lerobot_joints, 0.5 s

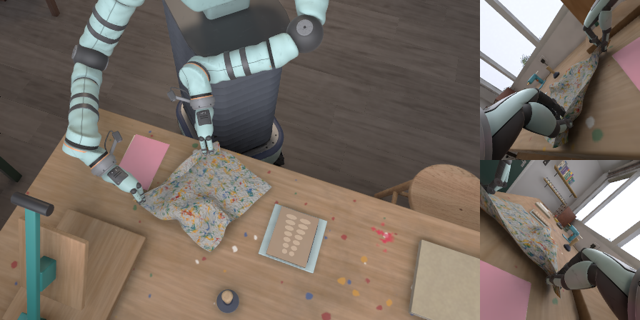R joints -2 35 23 98 94 -66 -29, 445 -438 25, 32 14 -94, 86 38 35, 0, tips 23 35 106, 14 42 105, 4 36 103. L joints 79 -13 -93 75 47 -104 137, 382 -231 28, 27 -5 -96, -94 20 -28, 0, tips 17 -32 104, 18 -48 106, 3 -43 103. Torso joints 219. Camera 888 -377 968, -41 20 -89, 42 91 1
{"right_j1.pos": -1.6, "right_j2.pos": 35.4, "right_j3.pos": 22.9, "right_j4.pos": 98.5, "right_j5.pos": 93.6, "right_j6.pos": -65.5, "right_j7.pos": -29.0, "right_grip.pos": 0, "right_thumb_x.pos": 22.8, "right_thumb_y.pos": 34.8, "right_thumb_z.pos": 105.5, "right_index_x.pos": 14.2, "right_index_y.pos": 41.8, "right_index_z.pos": 105.1, "right_middle_x.pos": 3.9, "right_middle_y.pos": 36.2, "right_middle_z.pos": 103.2, "left_j1.pos": 79.3, "left_j2.pos": -12.8, "left_j3.pos": -92.5, "left_j4.pos": 74.5, "left_j5.pos": 46.8, "left_j6.pos": -104.2, "left_j7.pos": 136.9, "left_grip.pos": 0, "left_thumb_x.pos": 17.2, "left_thumb_y.pos": -32.2, "left_thumb_z.pos": 104.1, "left_index_x.pos": 18.1, "left_index_y.pos": -47.6, "left_index_z.pos": 105.8, "left_middle_x.pos": 3.4, "left_middle_y.pos": -42.8, "left_middle_z.pos": 103.4, "t1.pos": 219.2}

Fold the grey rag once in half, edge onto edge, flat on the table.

{"right_j1.pos": -2.7, "right_j2.pos": 36.0, "right_j3.pos": 23.4, "right_j4.pos": 99.3, "right_j5.pos": 93.9, "right_j6.pos": -65.9, "right_j7.pos": -28.6, "right_grip.pos": 0, "right_thumb_x.pos": 14.7, "right_thumb_y.pos": 55.5, "right_thumb_z.pos": 97.3, "right_index_x.pos": 16.6, "right_index_y.pos": 29.2, "right_index_z.pos": 99.8, "right_middle_x.pos": 3.9, "right_middle_y.pos": 35.8, "right_middle_z.pos": 102.6, "left_j1.pos": 79.1, "left_j2.pos": -12.7, "left_j3.pos": -92.9, "left_j4.pos": 75.7, "left_j5.pos": 46.6, "left_j6.pos": -104.7, "left_j7.pos": 137.0, "left_grip.pos": 0, "left_thumb_x.pos": 14.4, "left_thumb_y.pos": -46.4, "left_thumb_z.pos": 98.4, "left_index_x.pos": 16.6, "left_index_y.pos": -34.7, "left_index_z.pos": 100.4, "left_middle_x.pos": 3.8, "left_middle_y.pos": -40.2, "left_middle_z.pos": 102.6, "t1.pos": 219.1}
